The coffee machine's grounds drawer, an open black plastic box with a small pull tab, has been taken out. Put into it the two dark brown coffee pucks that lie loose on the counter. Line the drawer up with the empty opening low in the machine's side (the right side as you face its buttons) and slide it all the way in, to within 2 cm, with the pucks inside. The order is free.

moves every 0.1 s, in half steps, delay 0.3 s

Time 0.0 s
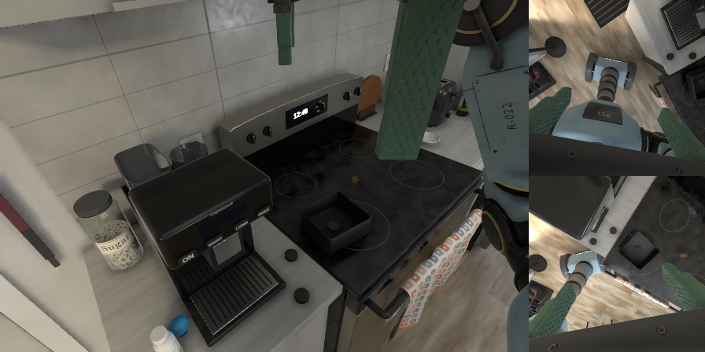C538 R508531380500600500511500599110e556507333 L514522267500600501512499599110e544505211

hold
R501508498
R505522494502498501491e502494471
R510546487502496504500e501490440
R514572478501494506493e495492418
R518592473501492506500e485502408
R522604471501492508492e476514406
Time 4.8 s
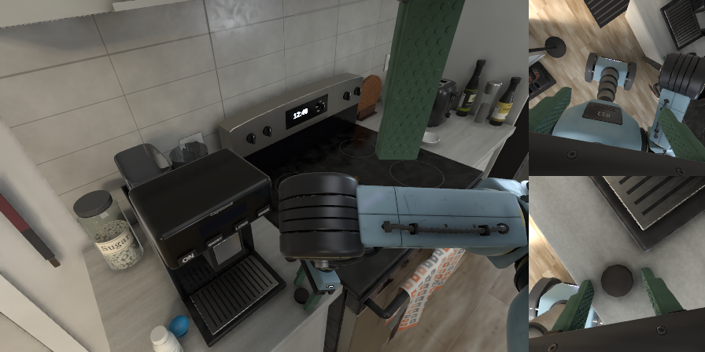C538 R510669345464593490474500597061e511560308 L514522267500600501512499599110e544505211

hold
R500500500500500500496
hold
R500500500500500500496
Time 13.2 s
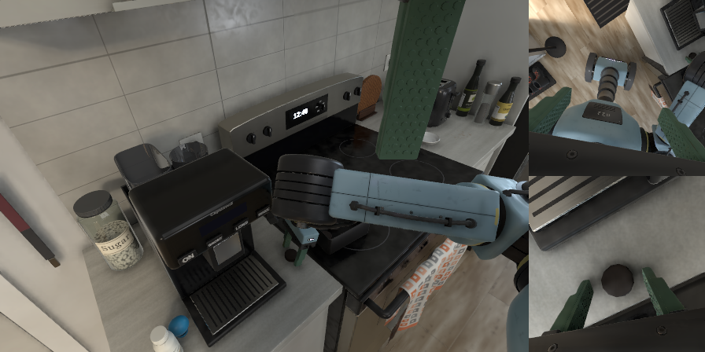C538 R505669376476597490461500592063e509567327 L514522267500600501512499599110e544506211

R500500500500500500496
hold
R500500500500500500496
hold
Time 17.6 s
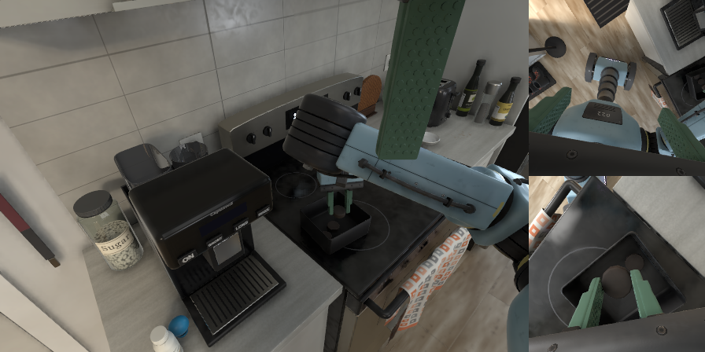C538 R542640389503598482401500486035e517549340 L514522267500600501512499599110e544505211

R512528507
R503528502500496500500
R500518500
hold
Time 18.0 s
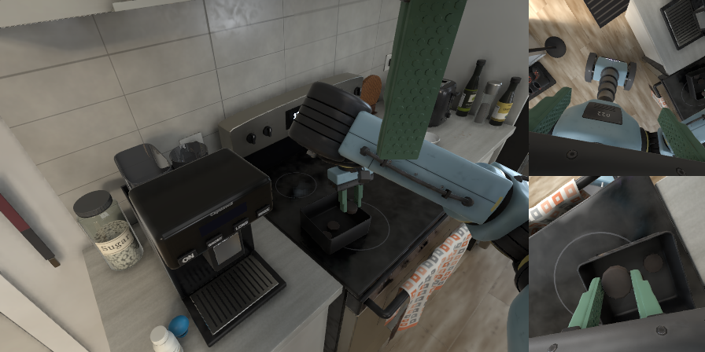C538 R550642392507598484408500461035e519549345 L514522267500600501512499599110e544505211

R500500500502500501500
hold
hold
R500508500
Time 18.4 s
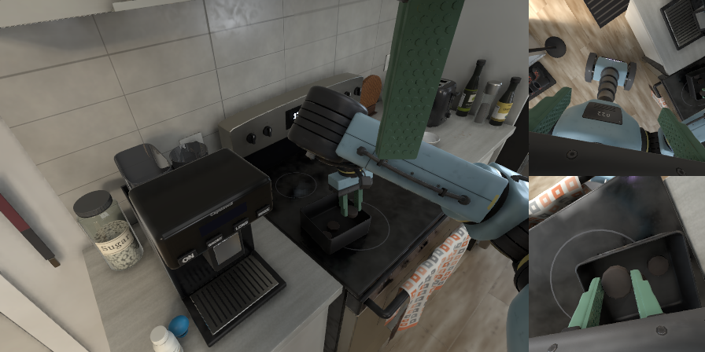C538 R550645392507598484408500461035e519550346 L514522267500600501512499599110e544505211

R501518498
R501536498
R500552497
R501562498
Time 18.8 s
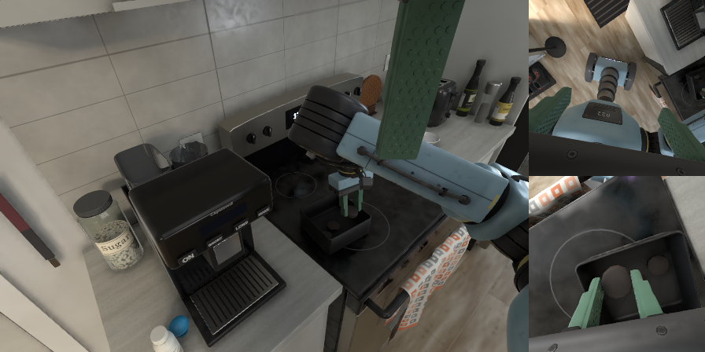C538 R550646392507598484408500460035e519551347 L514522267500600501512499599110e544505211

R501562498
R500554500
R498542499
R498526499
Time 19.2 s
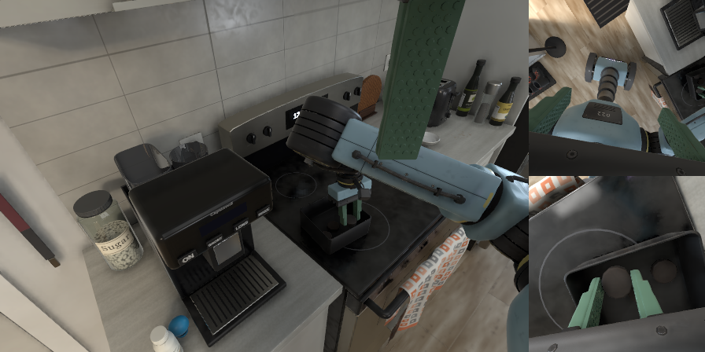C538 R550657392507598484408500460035e518558351 L514522267500600501512499599110e544505211

R500514500500500500514
hold
hold
R500500500
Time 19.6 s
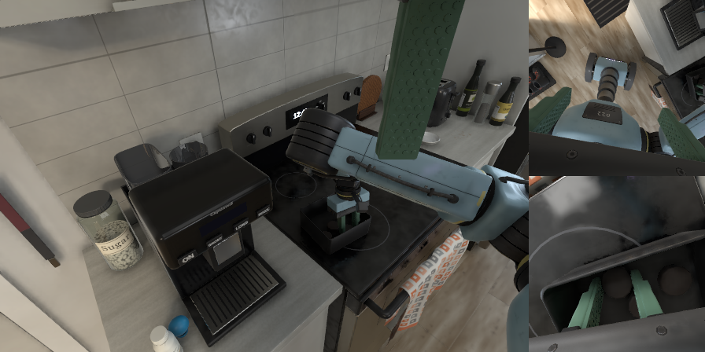C538 R550665392507598484408500460035e518562353 L514522267500600501512499599110e544505211

hold
hold
R500490500
R500478500
R500458500
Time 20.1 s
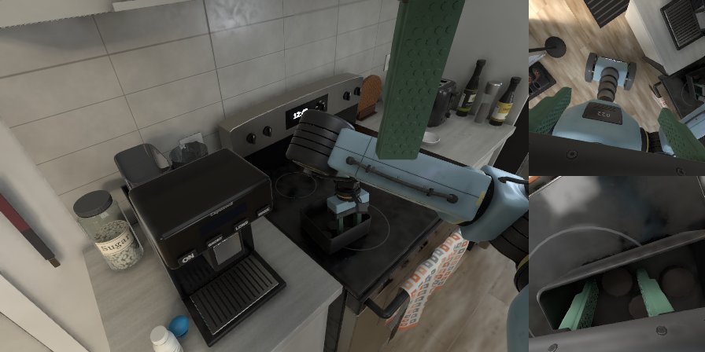C538 R550666392507598484408500460049e518562353 L514522267500600501512499599110e544505211

R500440500
R501432506496500499500
R502434514491498496497
R503448532482496491500
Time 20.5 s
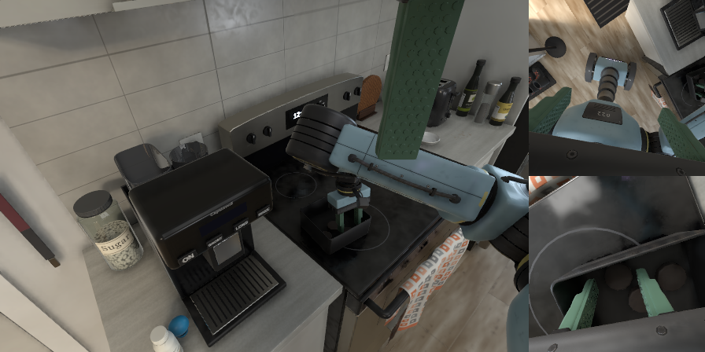C538 R550657392507598484408500460049e518557350 L514522267500600501512499599110e544505211

R506466545473494487496
R509482557465492483500
R510490566462492481500
R510492566462492481500
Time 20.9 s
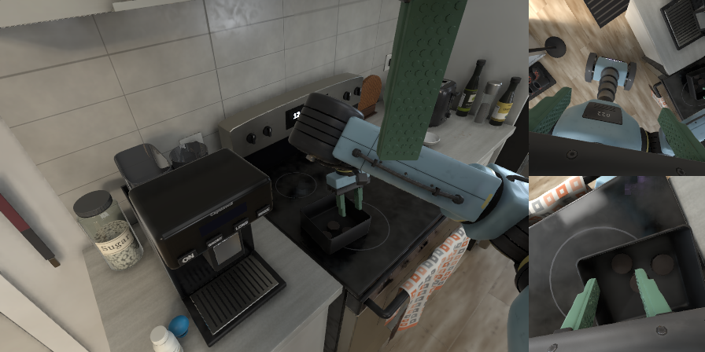C538 R551646398513595472409500458043e520556354 L514522267500600501512499599110e544505211

R511494559465494483497
R508494542477494487500
R503496525486496492500
R500498510
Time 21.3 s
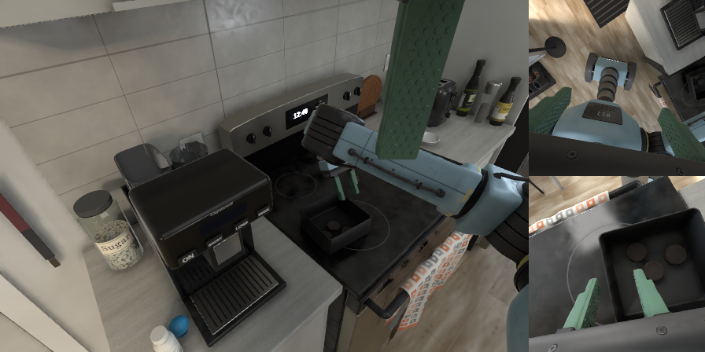C538 R553644411528581448412500453040e530570372 L514522267500600501512499599110e544505211

R500500503
hold
hold
R499506502
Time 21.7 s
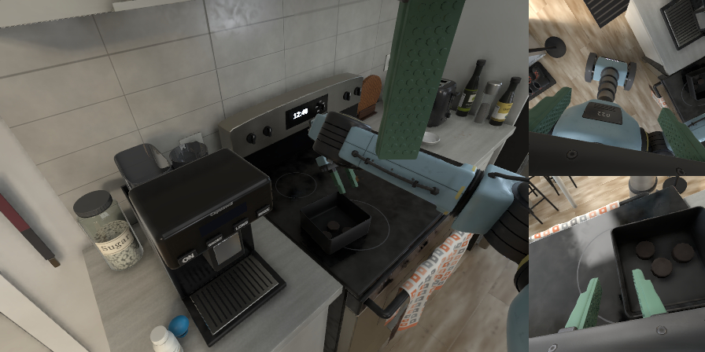C538 R553643414532576444413500451040e533574376 L514522267500600501512499599110e544505211

R499516502
R499530502
R499542502
R498548503500498500500
R498546503
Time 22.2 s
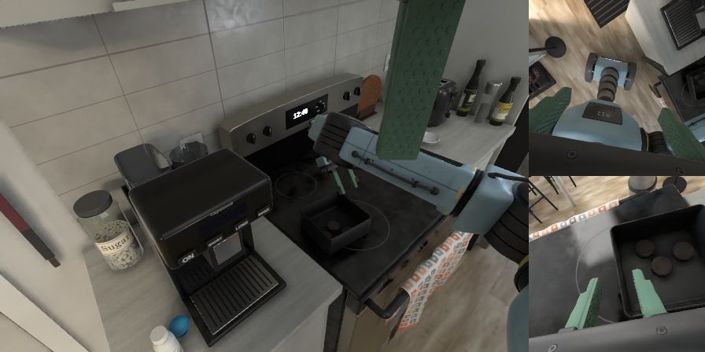C538 R553646415531577444413500451040e534576377 L514522267500600501512499599110e544505211

R499534502
R499522502
R499510502
hold
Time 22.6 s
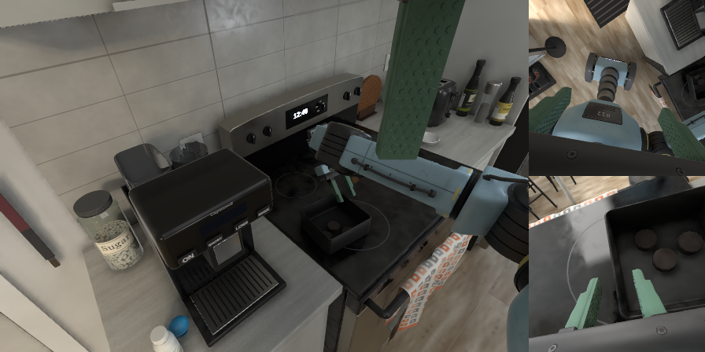C538 R553655415532576444413500450040e535583379 L514522267500600501512499599110e544505211

R500500500
R500500500500500500460
hold
hold
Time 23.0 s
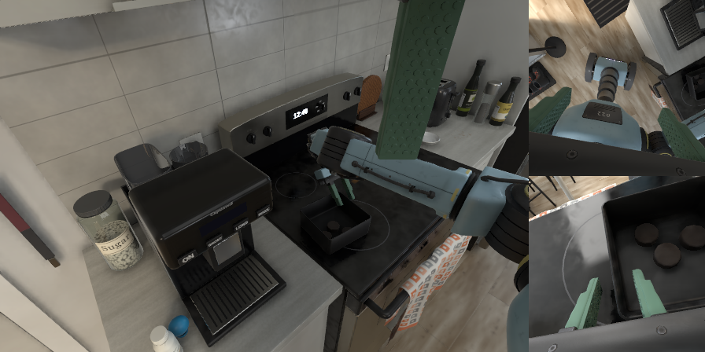C538 R553657415532576444413500450040e536584379 L514522267500600501512499599110e544505211

hold
hold
hold
hold
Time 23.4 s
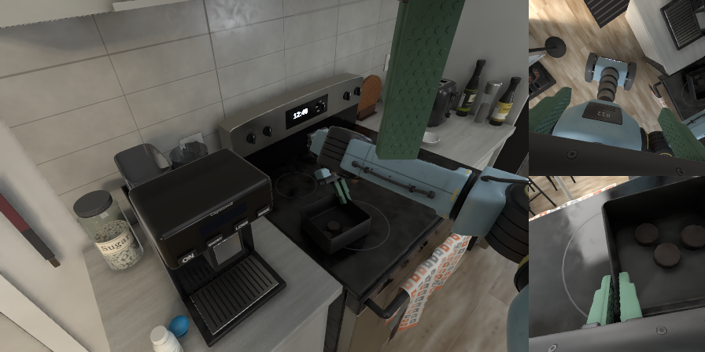C538 R552657415532576444413500450003e536584379 L514522267500600501512499599110e544505211

hold
R500494500
R498486499
R490478500500508500500
R480474503499520502500
R466476504499534502500
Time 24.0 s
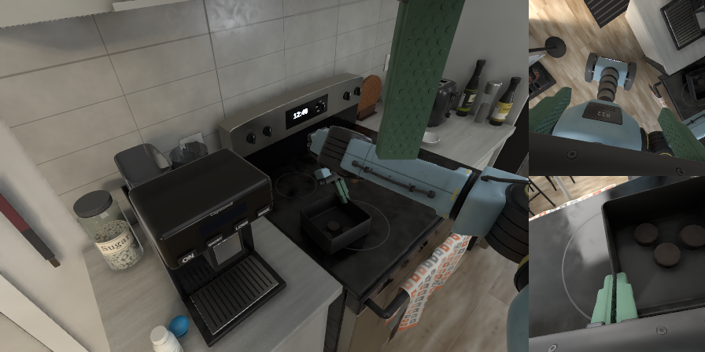C538 R553656416532577444413500450002e535583378 L514522267500600501512499599110e544506211

R456484504499544502500
R448490503499550502500
R443494499499550502500
R440496497499550502500
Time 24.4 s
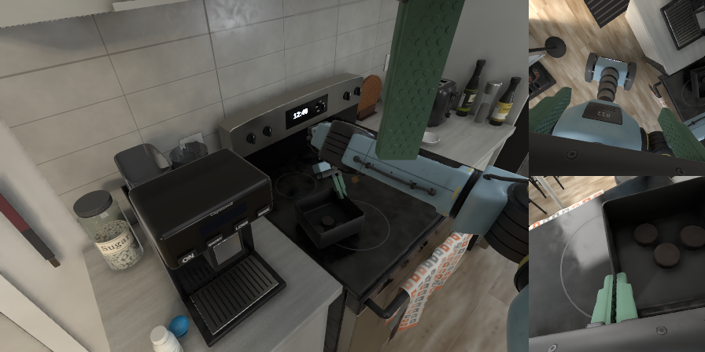C538 R547652416521577440406500467002e539581381 L514522267500600501512499599110e544505211

R437498497499550502500
R434498497499550502500
R430498497500550500500
R426498494500550500500
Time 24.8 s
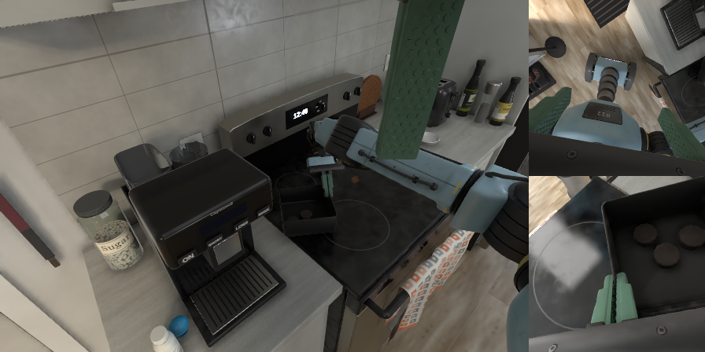C538 R535651416497577436400500505002e541579383 L514522267500600501512499599110e544505211

R424498494500548503500
R420500496500548503500
R418502498500548503500
R420504496500546503500
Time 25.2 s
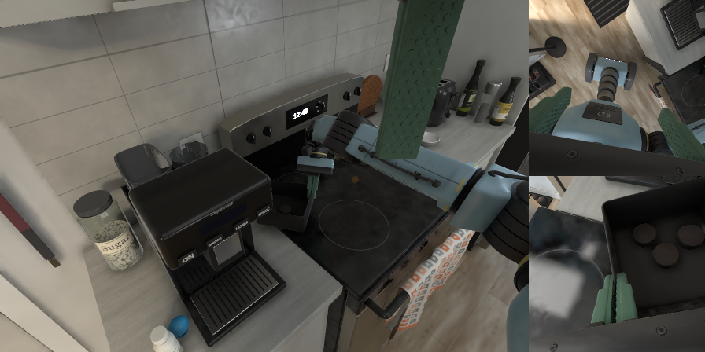C538 R519651415474577441409501541002e538575380 L514522267500600501512499599110e544505211

R427504497500542503500
R446504499500530500500
R464502500500518500500
R484502501500508503500
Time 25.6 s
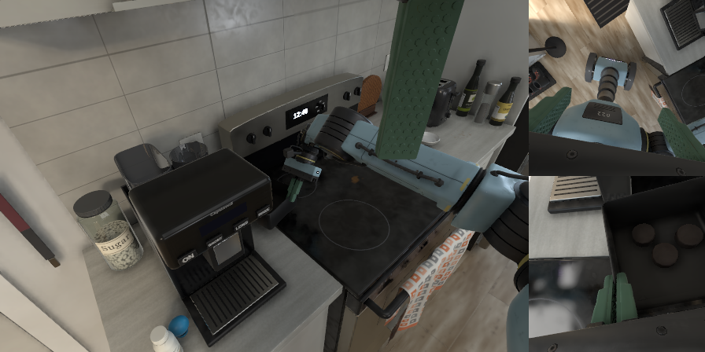C538 R502651415455577454429500570002e532572375 L514522267500600501512499599110e544505211

hold
hold
hold
R497496498
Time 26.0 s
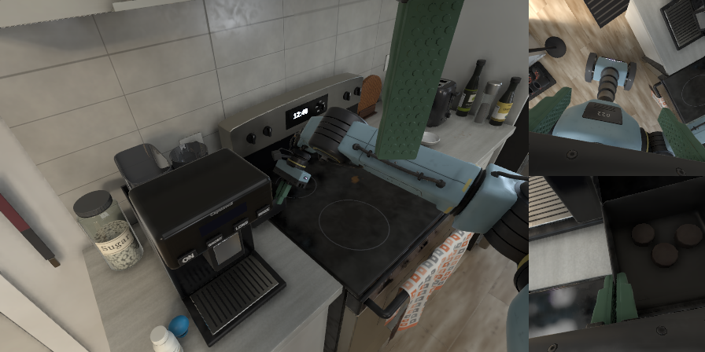C538 R496652415450577460438500578002e531571374 L514522267500600501512499599110e544505211

R492496494
R484496488
R478496483
R471496478e480500477
